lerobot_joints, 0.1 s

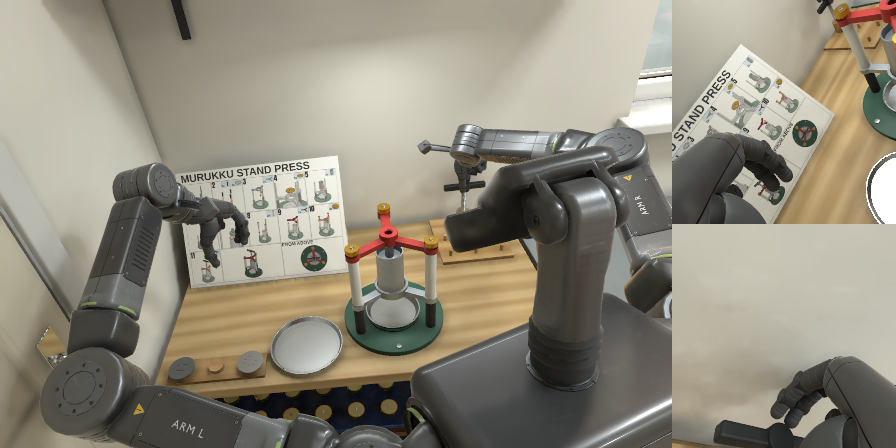R joints 115 32 -120 62 68 -64 78, 722 -347 141, 11 -9 -99, 77 -63 14, 32, tips 15 23 124, 24 70 126, 6 71 125, -10 40 66, -21 40 59. L joints 112 54 -80 79 109 -79 -22, 567 287 271, 0 0 -100, -65 76 0, 59, tips 15 -10 124, 24 -84 125, 7 -84 125, -10 -41 66, -21 -39 60. Torso joints 200. Base. Camera -173 287 794, 78 -23 -58, -36 -93 -11
{"right_j1.pos": 115.1, "right_j2.pos": 31.8, "right_j3.pos": -119.7, "right_j4.pos": 61.8, "right_j5.pos": 67.7, "right_j6.pos": -63.7, "right_j7.pos": 78.4, "right_grip.pos": 33, "right_thumb_x.pos": 15.1, "right_thumb_y.pos": 23.4, "right_thumb_z.pos": 124.4, "right_index_x.pos": 23.6, "right_index_y.pos": 70.2, "right_index_z.pos": 125.6, "right_middle_x.pos": 6.4, "right_middle_y.pos": 70.6, "right_middle_z.pos": 125.4, "right_ring_x.pos": -9.8, "right_ring_y.pos": 40.1, "right_ring_z.pos": 65.9, "right_little_x.pos": -21.2, "right_little_y.pos": 39.5, "right_little_z.pos": 59.4, "left_j1.pos": 112.3, "left_j2.pos": 54.5, "left_j3.pos": -79.6, "left_j4.pos": 78.6, "left_j5.pos": 108.5, "left_j6.pos": -78.7, "left_j7.pos": -22.2, "left_grip.pos": 62, "left_thumb_x.pos": 15.0, "left_thumb_y.pos": -9.6, "left_thumb_z.pos": 124.1, "left_index_x.pos": 23.9, "left_index_y.pos": -84.0, "left_index_z.pos": 125.2, "left_middle_x.pos": 6.6, "left_middle_y.pos": -84.3, "left_middle_z.pos": 125.4, "left_ring_x.pos": -9.6, "left_ring_y.pos": -40.6, "left_ring_z.pos": 66.0, "left_little_x.pos": -21.5, "left_little_y.pos": -39.0, "left_little_z.pos": 59.9, "t1.pos": 200.0, "forward.pos": 0.0, "left.pos": 0.0, "turn_left.pos": 0.0}

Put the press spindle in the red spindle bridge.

{"right_j1.pos": 114.3, "right_j2.pos": 31.9, "right_j3.pos": -119.8, "right_j4.pos": 61.9, "right_j5.pos": 67.1, "right_j6.pos": -63.2, "right_j7.pos": 79.0, "right_grip.pos": 23, "right_thumb_x.pos": 15.1, "right_thumb_y.pos": 26.5, "right_thumb_z.pos": 123.4, "right_index_x.pos": 23.6, "right_index_y.pos": 67.2, "right_index_z.pos": 124.6, "right_middle_x.pos": 6.4, "right_middle_y.pos": 68.6, "right_middle_z.pos": 124.4, "right_ring_x.pos": -10.8, "right_ring_y.pos": 40.1, "right_ring_z.pos": 65.9, "right_little_x.pos": -21.2, "right_little_y.pos": 38.5, "right_little_z.pos": 59.5, "left_j1.pos": 112.3, "left_j2.pos": 54.5, "left_j3.pos": -79.6, "left_j4.pos": 78.6, "left_j5.pos": 108.5, "left_j6.pos": -78.7, "left_j7.pos": -22.2, "left_grip.pos": 62, "left_thumb_x.pos": 15.1, "left_thumb_y.pos": -9.4, "left_thumb_z.pos": 124.1, "left_index_x.pos": 23.9, "left_index_y.pos": -84.2, "left_index_z.pos": 125.2, "left_middle_x.pos": 6.5, "left_middle_y.pos": -84.5, "left_middle_z.pos": 125.5, "left_ring_x.pos": -9.7, "left_ring_y.pos": -40.6, "left_ring_z.pos": 66.1, "left_little_x.pos": -21.4, "left_little_y.pos": -38.8, "left_little_z.pos": 60.0, "t1.pos": 200.0, "forward.pos": 0.1, "left.pos": 0.0, "turn_left.pos": 0.0}
